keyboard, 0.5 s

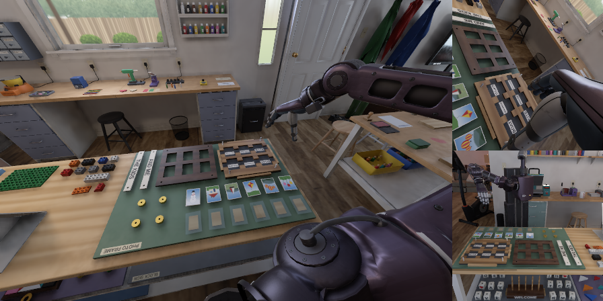R 172 268 402, 0 100 0, -63 0 77, 81, tips 13 -10 103, 18 89 104, 3 90 105, -11 90 102, -24 88 86. Base. Camera 567, 0 66 76, 100 0 0

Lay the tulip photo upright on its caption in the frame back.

B 16 -40 1.2
